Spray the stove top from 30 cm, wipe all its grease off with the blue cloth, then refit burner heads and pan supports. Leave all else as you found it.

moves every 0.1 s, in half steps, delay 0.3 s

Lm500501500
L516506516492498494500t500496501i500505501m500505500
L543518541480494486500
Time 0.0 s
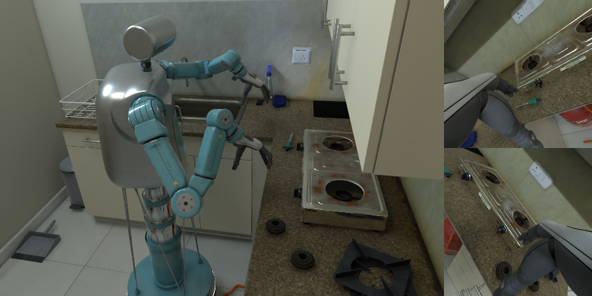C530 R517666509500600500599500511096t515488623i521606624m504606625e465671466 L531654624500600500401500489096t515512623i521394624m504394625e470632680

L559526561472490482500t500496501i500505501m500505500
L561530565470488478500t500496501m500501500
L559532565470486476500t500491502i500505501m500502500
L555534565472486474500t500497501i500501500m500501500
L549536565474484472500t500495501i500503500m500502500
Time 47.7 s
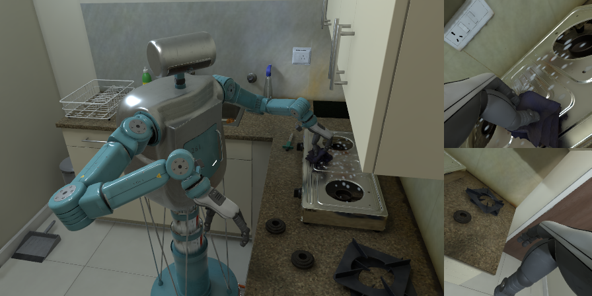C530 R494659419500600500589500455092t515493624i521601625m504600625e403633419 L599695577501600499402501519012t533475625i522445627m505453625e533663640

L584510493
L604510468
L610510468t489456483
L608510468
L595510463500500498500
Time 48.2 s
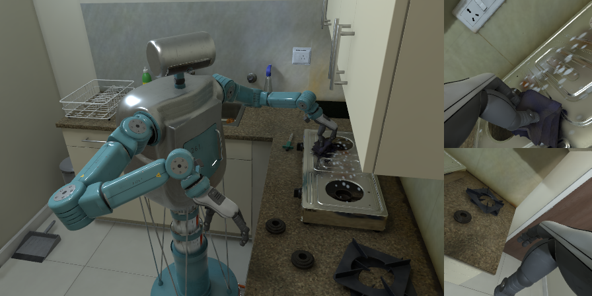C530 R493659419500600500589500455092t515493624i521601625m504600625e403633419 L612695593500600500401500514012t532476625i522445627m505453625e533658644

L541510443500504498500
L481510420500508500500
L451510405500508500500
L450510397500508500500
L460510391500510500500
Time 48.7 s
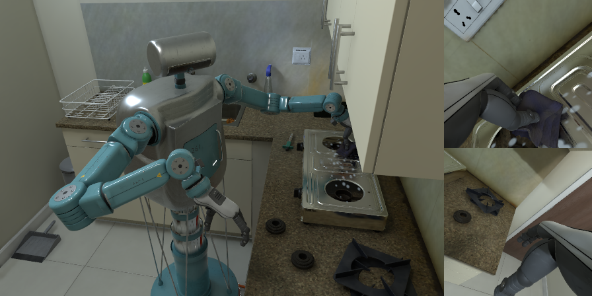C530 R494659419500600500589500455092t515493624i521601625m504600625e403633419 L635695584500600500401500514012t532476626i522445627m505453625e550659625

L470510388500510502500
L476510388500510502500
L484510386500510502500
L498510386500510500500
L502510396500510500500
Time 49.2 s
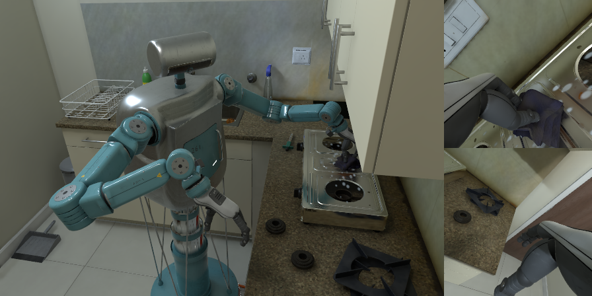C530 R494659419500600500589500455092t515493624i521601625m504600625e403633419 L625695557500600500403501523012t533476625i522445627m505453625e552665614

L465510438
L418510485500504502500
L392510516m500510494
L394508530
L439506551500496502500
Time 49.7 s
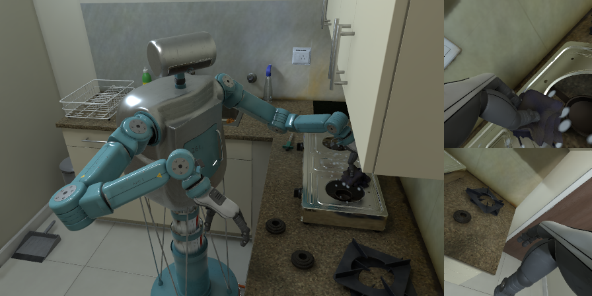C530 R494660419500600500589500455092t515493624i521601625m504600625e403633419 L622695532500600500405501530011t533475625i522445627m505454625e555667595

L487508574502494502500
L525510594502492502500
L541510601502490502500
L540510609502490502500e485470576
L532510614502490502500e481466580
